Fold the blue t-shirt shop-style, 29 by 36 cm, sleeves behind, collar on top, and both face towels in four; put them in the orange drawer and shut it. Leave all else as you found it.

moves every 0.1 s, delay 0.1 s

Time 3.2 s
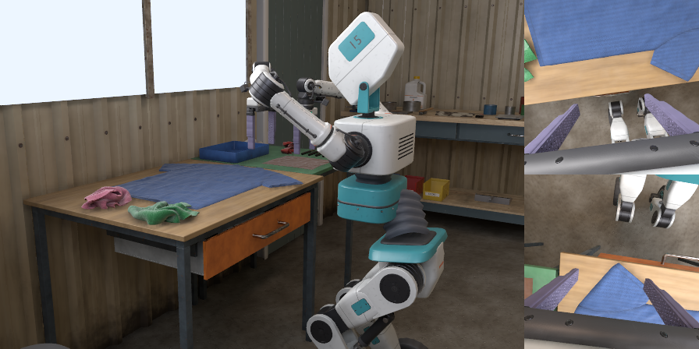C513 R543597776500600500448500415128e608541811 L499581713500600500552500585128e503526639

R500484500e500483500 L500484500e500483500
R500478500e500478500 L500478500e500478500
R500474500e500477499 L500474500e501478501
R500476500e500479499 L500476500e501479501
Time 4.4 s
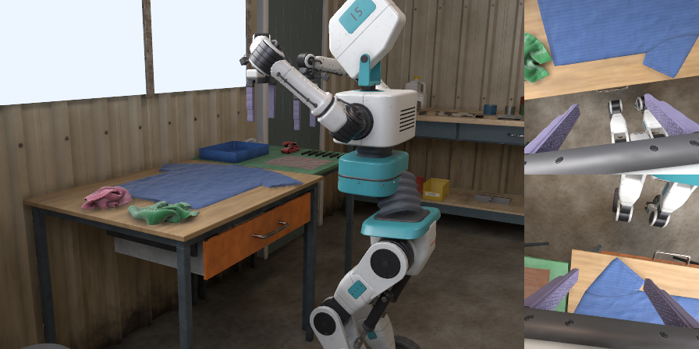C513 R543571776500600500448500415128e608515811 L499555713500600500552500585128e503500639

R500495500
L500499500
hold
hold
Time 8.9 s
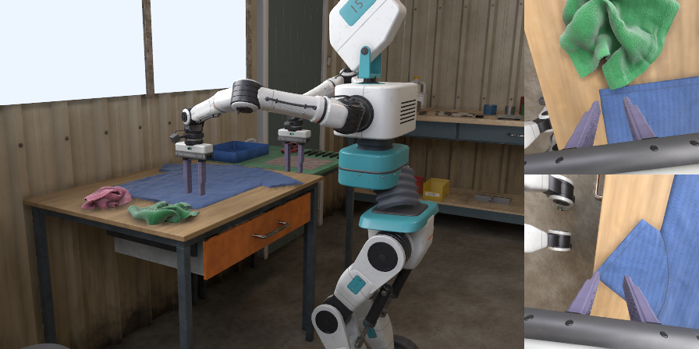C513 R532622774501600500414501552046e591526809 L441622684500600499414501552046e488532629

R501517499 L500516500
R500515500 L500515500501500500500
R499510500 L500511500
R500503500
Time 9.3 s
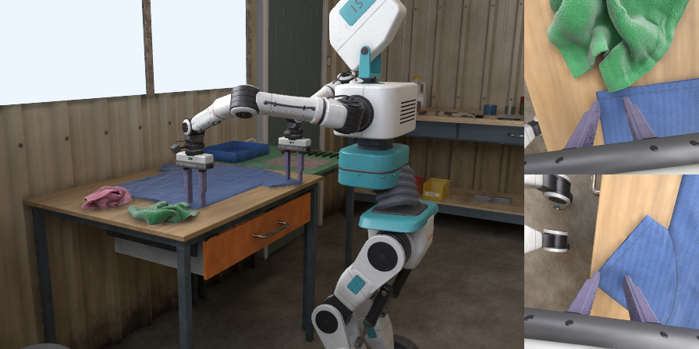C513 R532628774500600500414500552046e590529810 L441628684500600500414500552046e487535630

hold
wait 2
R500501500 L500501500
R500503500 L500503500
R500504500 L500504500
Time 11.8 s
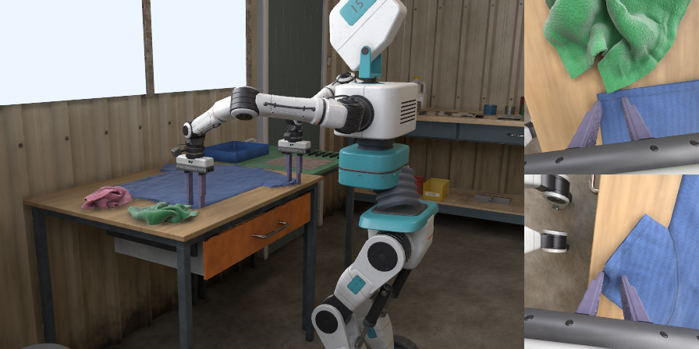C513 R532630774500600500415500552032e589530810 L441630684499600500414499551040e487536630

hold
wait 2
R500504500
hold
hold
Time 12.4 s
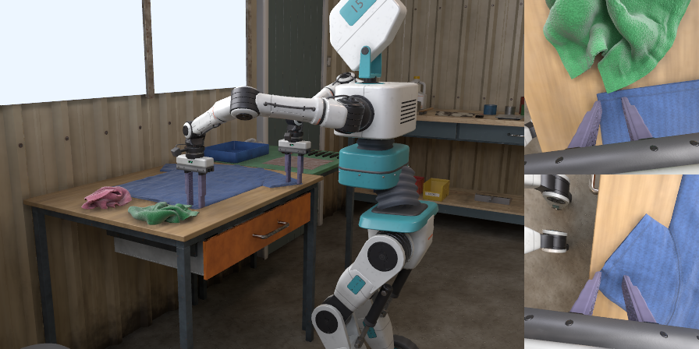C513 R532630774500600500415500552041e589530810 L441630684499600500414499551040e487536630

L501506499
R500503500
L501505499
hold
hold
R500504500
hold
R500503500
hold
hold
L501506499
R500504500
L501505499
hold
R500503500
hold
hold
hold
R500504500
hold
hold
R500503500 L501506500
hold
L501505499
R500504500
hold
hold
R500503500 L501506499
hold
hold
R500504500
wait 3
R500503500
hold
hold
R500504500500500500494 L501505499499500499495
hold
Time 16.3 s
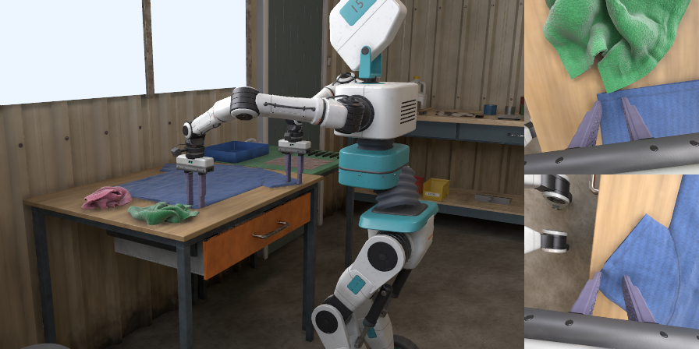C513 R532630774500600500415500552041e589530810 L441630684499600500414499551040e487536630

R500503500500500500494 L501506499
hold
hold
L501506499
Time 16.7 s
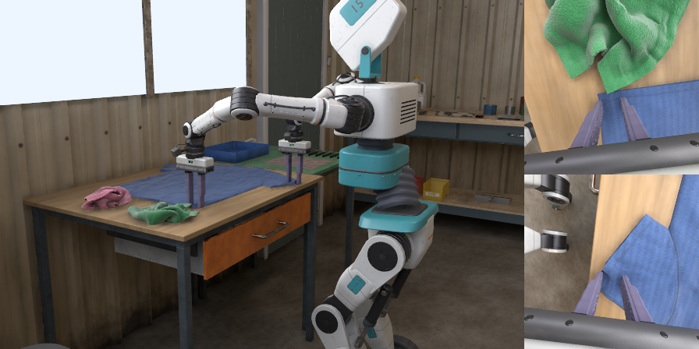C513 R532630773500600500415500552036e589530810 L441630684499600500414499551035e487536631

R500504501500500499494 L501506499500500499495
hold
R500503500
hold
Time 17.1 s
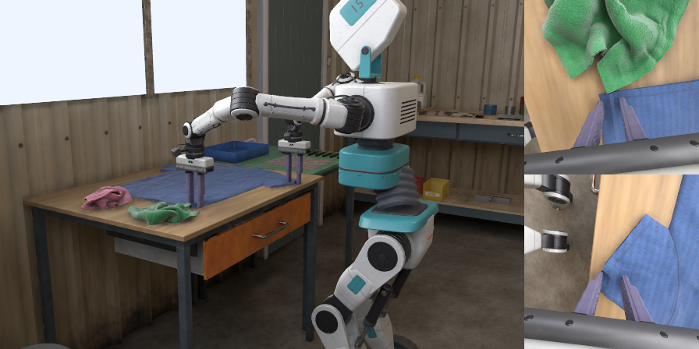C513 R532630773500600500415500552030e589530810 L441630684499600501414499551031e487536630

R500504500500500500500
hold
R501504500500500500495 L502506499499500499494
hold
hold
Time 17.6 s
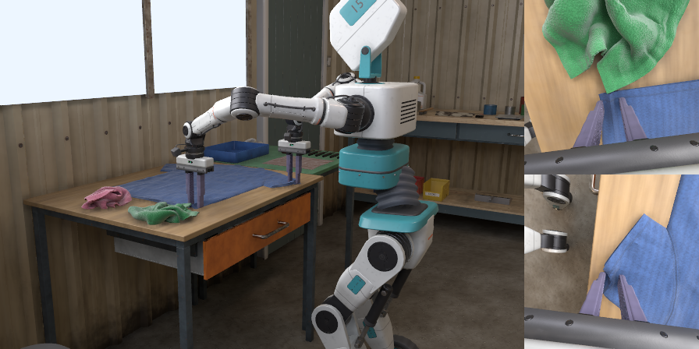C513 R532630773500600500415500552025e589530810 L441630684499600501414499551031e487536630

hold
hold
R500503501 L501505498
R500503501500500499494 L501506498499500499494
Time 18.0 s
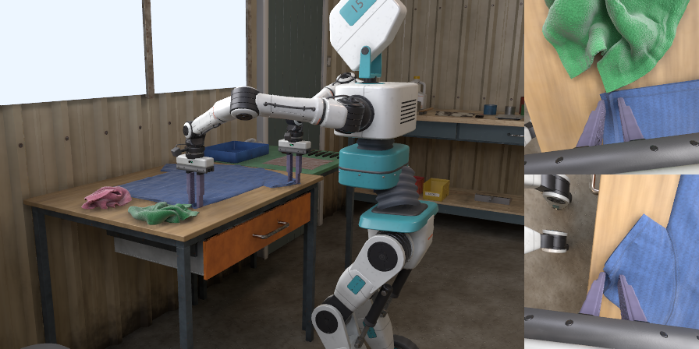C513 R532630773500600500415500552025e589530810 L441630684499600500414499551025e487536630

R501504500
hold
hold
hold
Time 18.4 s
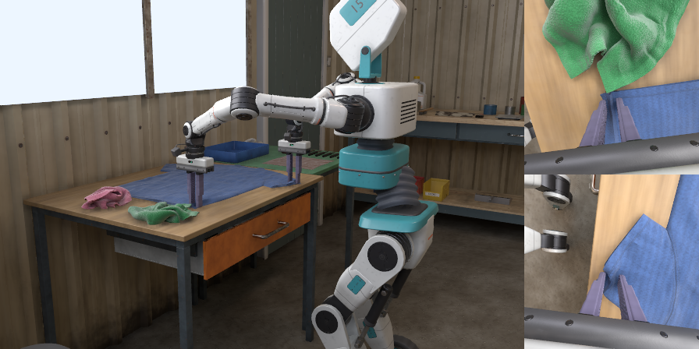C513 R532630773500600500415500552020e589530810 L441630684499600500414499551020e487536631

hold
R500504501500500500495 L502505498499500499495
hold
L501506499
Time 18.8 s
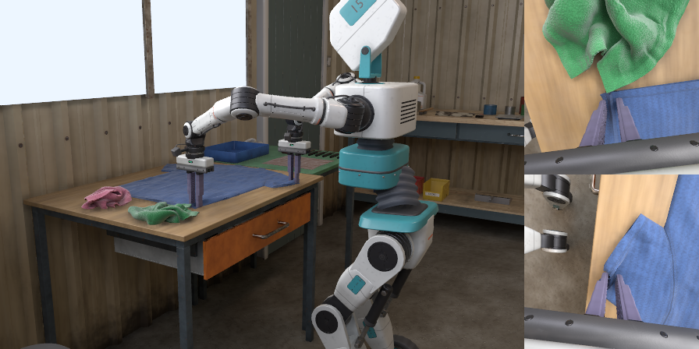C513 R532630773500600500415500552015e589530810 L441630684499600500414499552020e487536630

hold
R500503500500501499495 L501505499500500499494
hold
R500504500500500500500
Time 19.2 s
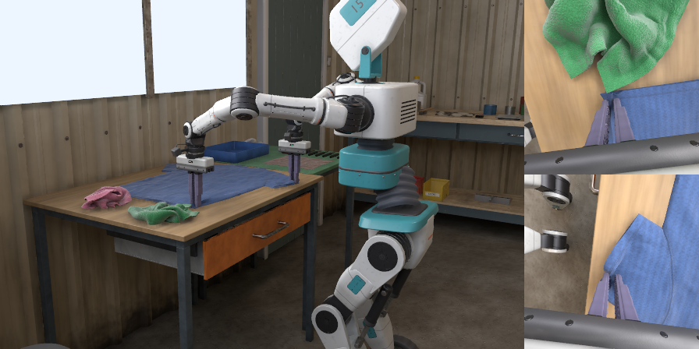C513 R532630774500600500415500553011e589530810 L441630684499600501414499551010e487536630

L501505498499500499500
R501504500500500500497 L501505498499500499497
R501504500500500500497
hold
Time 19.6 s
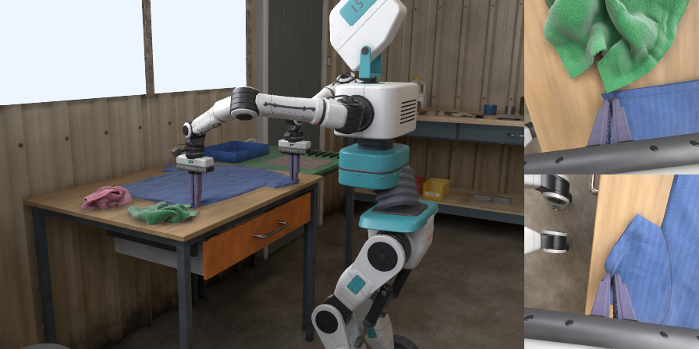C513 R532630773499600500415500552006e590530810 L441630684499600500414499552006e487536630

R500504501500500499500 L501506499
R500504501500500499495
L501505499
R501504500
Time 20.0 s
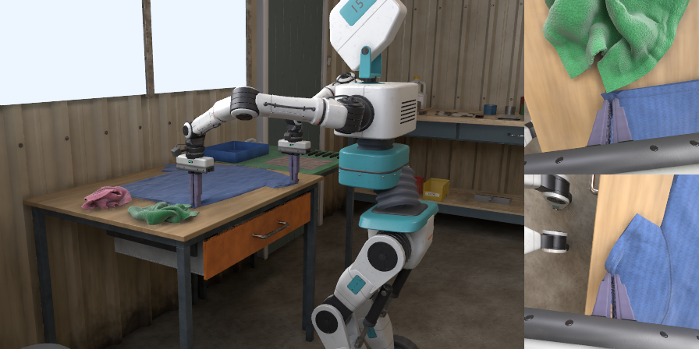C513 R532630774500600500415500552004e589530810 L441630684499600500414499552006e487536631

hold
hold
hold
hold
hold
hold
hold
hold
hold
hold
L501506499
hold
L501505499
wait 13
L501506499
hold
L501505499
hold
hold
hold
hold
hold
hold
hold
hold
hold
hold
L501506499
hold
L501505499
hold
hold
hold
hold
hold
hold
hold
hold
hold
hold
hold
R502501499 L502502497
R504498499 L504499496
R504495498 L504496496
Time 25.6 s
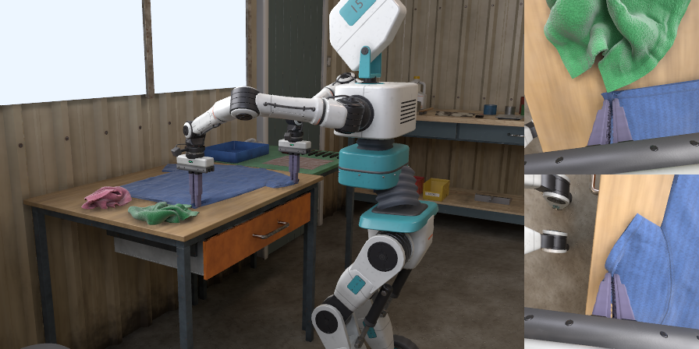C513 R532629773500600500415500552004e590530810 L442630684500600500414500552005e487535629

R505493497 L504494496500501499500
R508494495 L508494495e501501490
R511495494 L511495493e502501486
R513495493 L512496492e503500485
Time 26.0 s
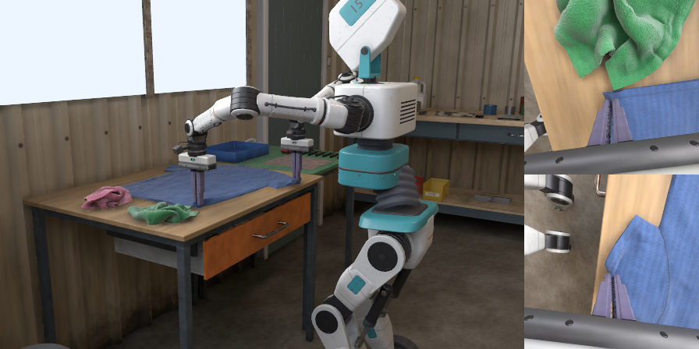C513 R536627771500600500415500552004e592528811 L445627681501600500415501552005e488535625

R513495492 L513496492
R513495492500500499500 L513496492
R513495492 L513496492
R515497491 L515497491
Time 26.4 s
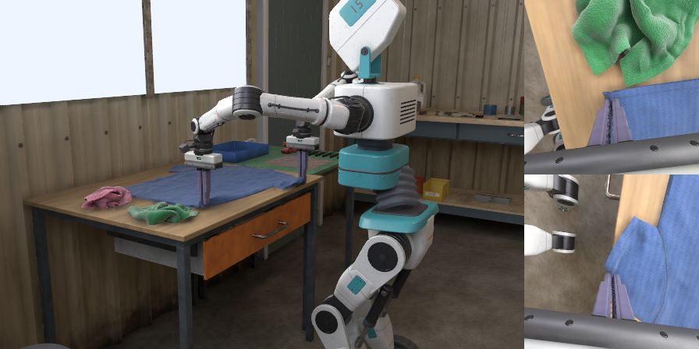C513 R542624768500600500415500552004e595526811 L451625678500600500415500552005e490534618

R516498490 L517499490
R517498489 L518500489
R518497489 L517500489
R518497490e504494500 L517500489499500499500
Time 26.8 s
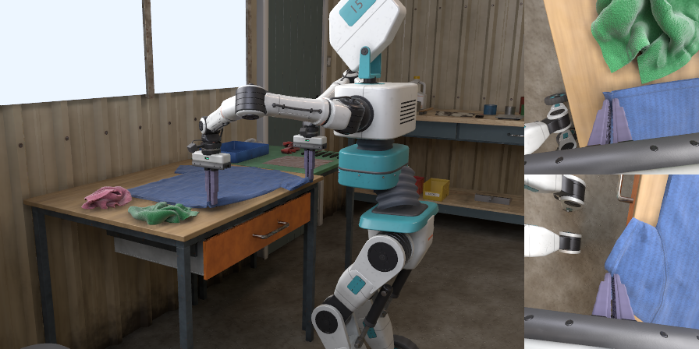C513 R549623763500600500415500552004e597525812 L459625673500600500415500552005e492533611

R516498490 L516499491e506506484
R510499494 L510499495
hold
R500500500 L500500500
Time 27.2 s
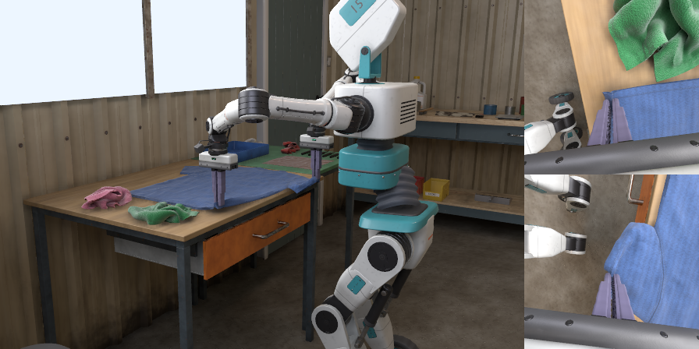C513 R554622761500600500415500552004e598524812 L463625671501600499415501552005e494535606

hold
hold
hold
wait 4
R508500495 L509500494
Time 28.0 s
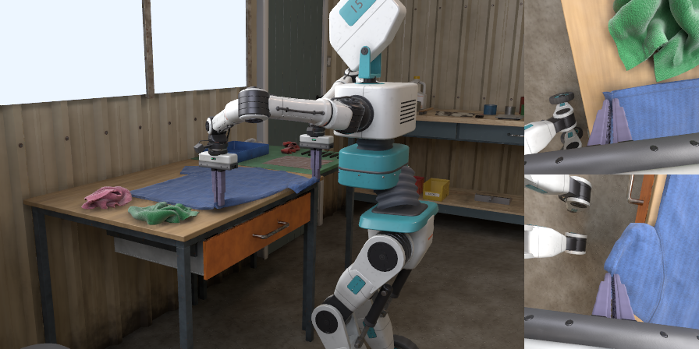C513 R553623761501600500415500552004e598524812 L463625671501600499415501552005e494535607

R515500491500499500500 L518500489501500501500
R518500489 L521499487
R518500489 L520499487
R518500490 L520499488
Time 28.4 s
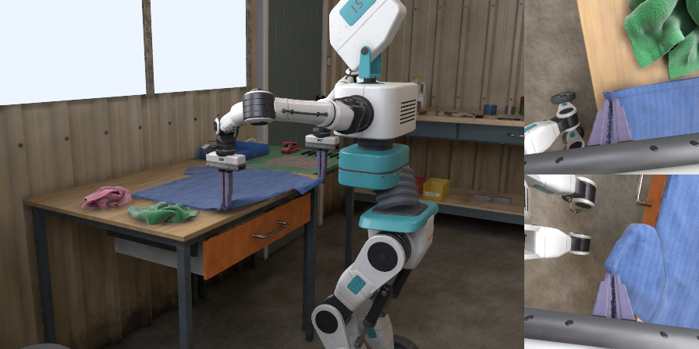C513 R561623756500600500414500552004e599523812 L471624666500600500415500552005e498537598

R517500490 L520499487
R517500489e498496498 L520499487500499500500
R515498490 L518499489
R505487497 L510496494
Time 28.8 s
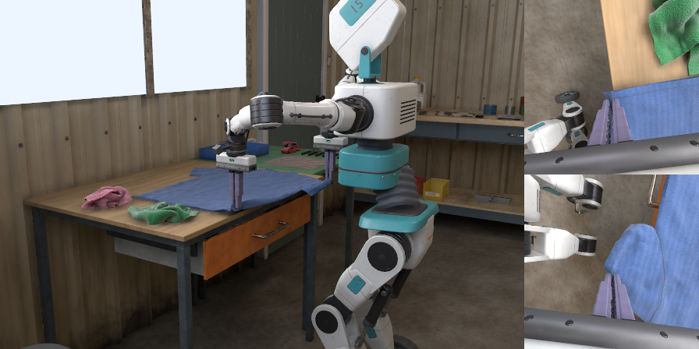C513 R568622752500600500414500552004e599522812 L480624660499600501414499552005e504539591

R494475504 L501493499
R489471507 L497491502
R487471508 L496491502
R484473510 L495491503
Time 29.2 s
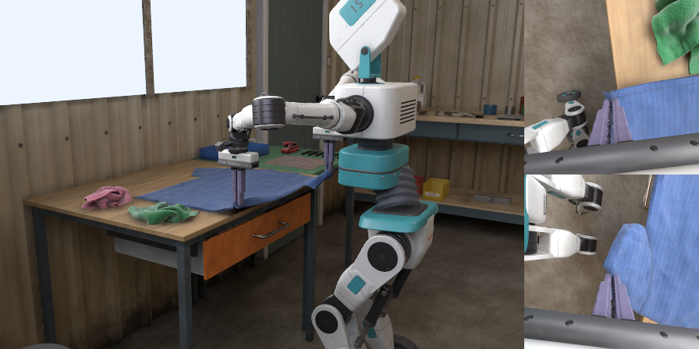C513 R564610754500600500414500552004e605517812 L480620660500600500414500552005e504538590

R480475512 L492490505
R479476512e504490497 L491490505
R479476513 L491490505
R479475513 L491490505
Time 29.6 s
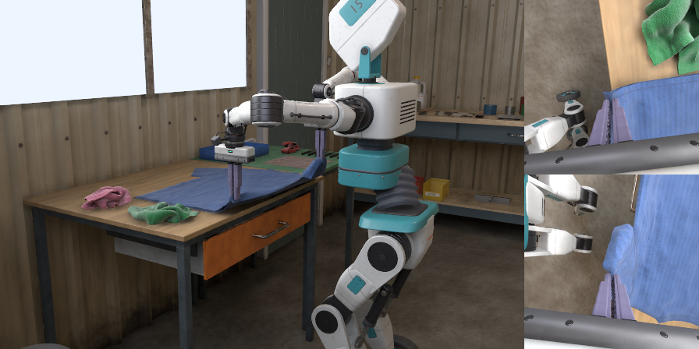C513 R555599760501600500414501552004e607514811 L476616662500600500414500552005e502536593

R478477513 L491491506e496492507
R475481515 L488492506
R472485518 L486492508
R470488519 L486493509
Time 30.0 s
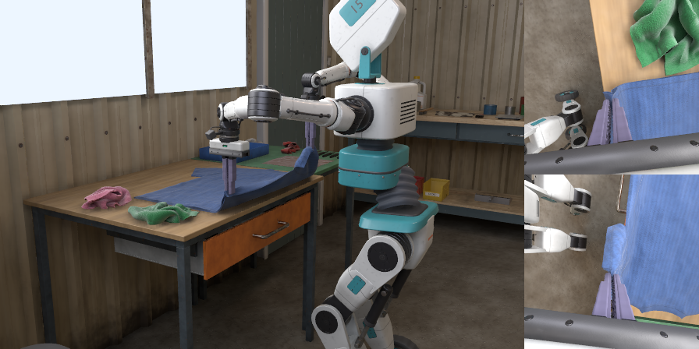C513 R544590766501600500414501552004e604512810 L471612665500600500414500552005e500533597

R470488519e488497495 L486493509
R470487519e488496494 L486492508
R472487518e488498494 L486493508
R483493511 L491496505
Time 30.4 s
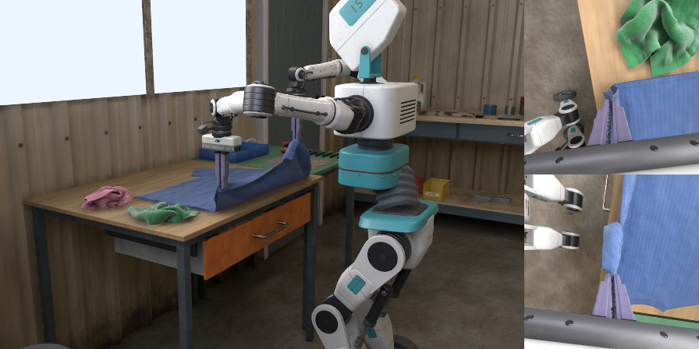C513 R531585774501600499414501552004e598512807 L465609669500600500414500552005e497531602

R494498504
hold
hold
hold
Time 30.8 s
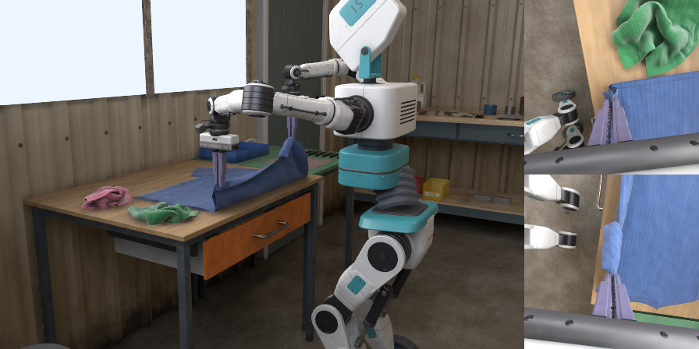C513 R530584775500600500414500552004e598512807 L464608670500600500414500552005e497531602

hold
hold
hold
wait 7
R489508507500500501500 L498505502
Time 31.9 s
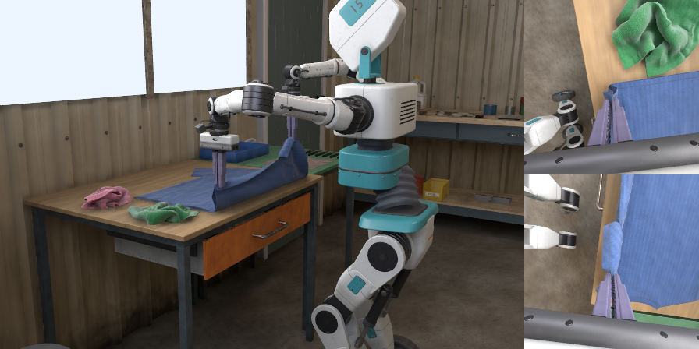C513 R530584775500600500414500552004e598512807 L464608670500600500414500552005e497531602

R477516514 L495510503
R473519516 L493512504
R473519516 L494511504
R474521516 L494511504
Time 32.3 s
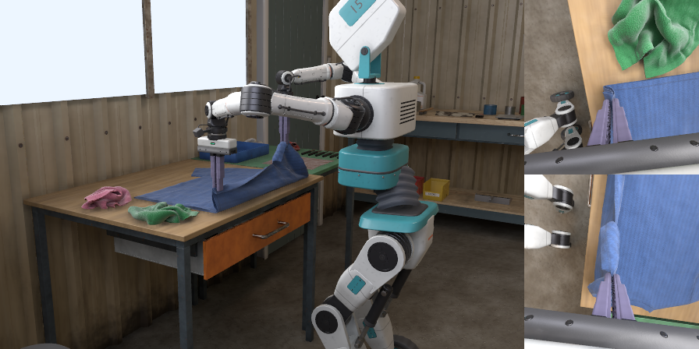C513 R519592782500600500414500552004e590517805 L462613671500600500414500552005e495532605

R473524516 L493511504
R473525516501500501500 L493511504
R474525515 L494511504
R477527514e481515491 L494512504
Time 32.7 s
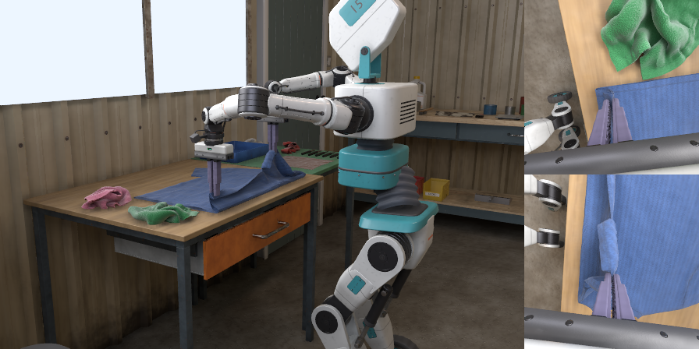C513 R507603789500600500414500552004e580525802 L459618673500600500414500552005e493534608

R480531512 L494512504500501501500
R481532510 L495512503
R483532510 L495512503
R488527507 L496511502
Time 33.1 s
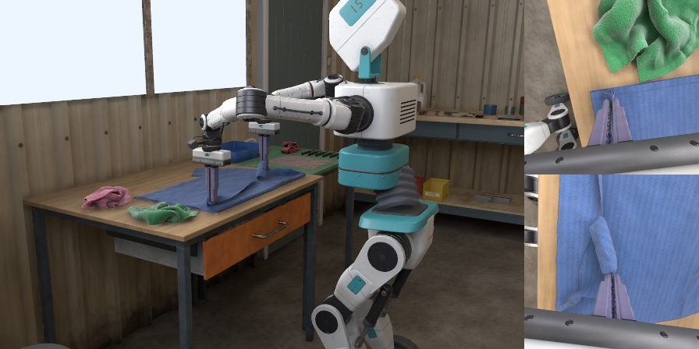C513 R499617794500600500414500552004e572534798 L456624674499600500415499552005e492535611

R493523504 L497508501
R495521503 L499507501
R496520502 L499507501
R498512501 L499505500
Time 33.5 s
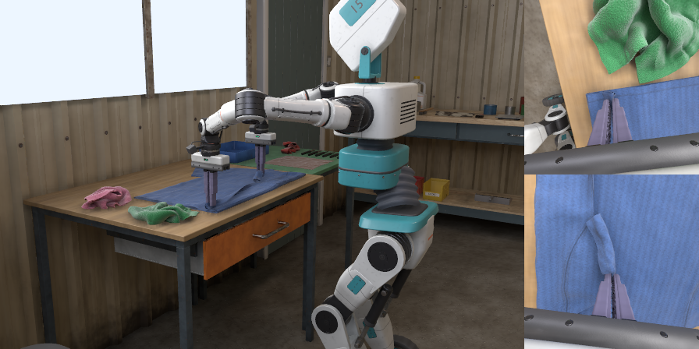C513 R496627795500600500414499552004e569540796 L455627675499600500415499552005e491537612

hold
hold
hold
R500501500
R500501500500500500510 L500500500500499499508
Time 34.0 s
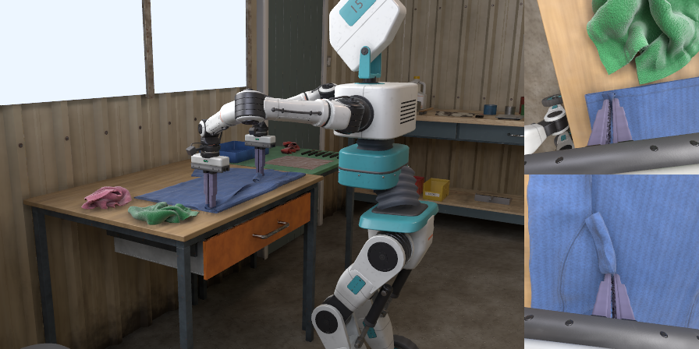C513 R496627795499600500414499552004e569541796 L455627675499600500415499552005e491537612

R499501500 L500500501
R499501501499500499522 L499501501500500499521
R499501501
R498501501 L499501501
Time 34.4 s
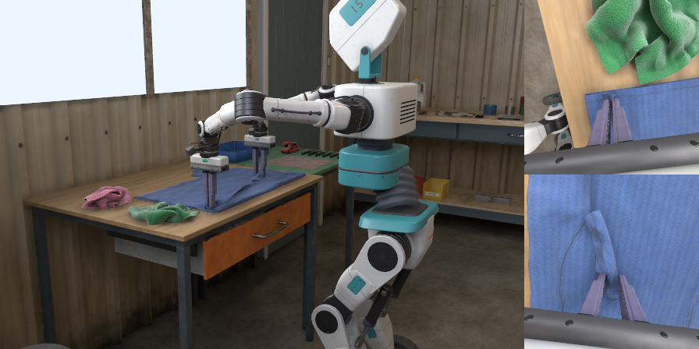C513 R496628796500600499414500552026e569542795 L455627675501600500414500552005e491537613

R497500501 L497501502
R496500502 L496502502
R496500503 L496502502
R494500504501500501500 L494500504
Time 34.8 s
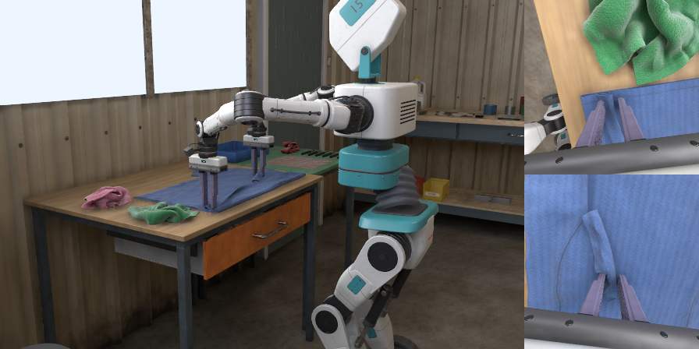C513 R494628796500600499414500552026e567542794 L454628676501600500414500552026e490538615

R490500506502500502500 L491500506e497497510
R487500507502500503500 L489500507
R486500508502500504500 L487500508
R486500508503500505500 L488500508
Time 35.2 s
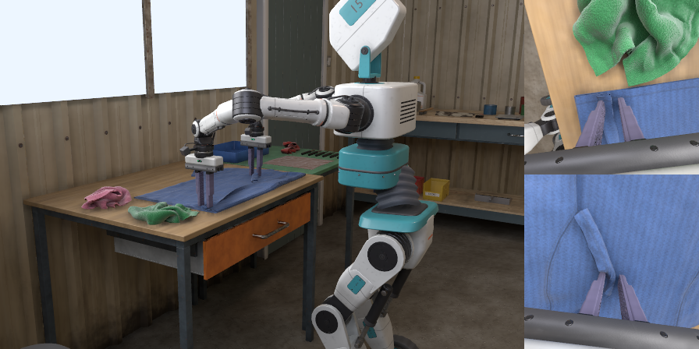C513 R489628799496600502414495552026e565544791 L449628679501600500414501552026e489537620

R487500508503500504500 L488500507
R487500508502500504500 L488501507
R486500509502500504500 L488501507
R490492507502500503510 L489492507500500500510
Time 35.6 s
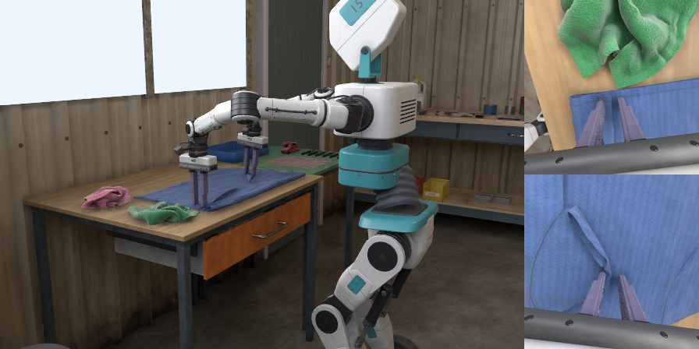C513 R484628803490599506415488551026e563545789 L444628682501600500414501552027e487538625

R495477503 L491478505
R499466501501500501520 L492467505500500501520
R501464500 L492465504
R500473500 L495474504
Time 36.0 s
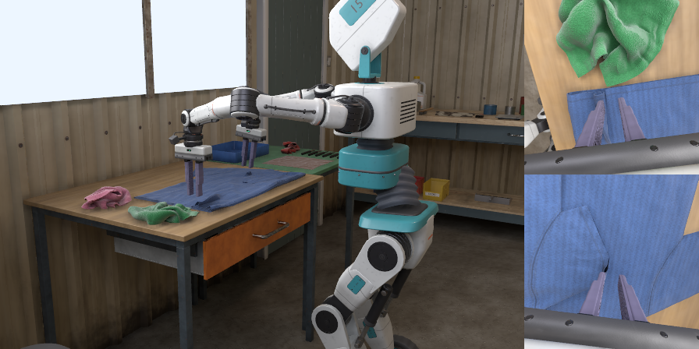C513 R482615804488599507415486551045e564539790 L440616684500600500414500552047e487534628

R500488500 L498488502
R500498500
hold
hold
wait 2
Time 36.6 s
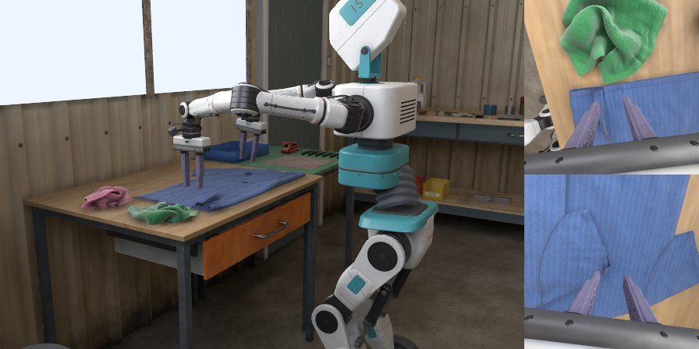C513 R482612804488599507415486551046e565537790 L440613685500600500414500552046e487533628

B503500500
B515500500
B531500500
B545500500
L498502501 B552500500
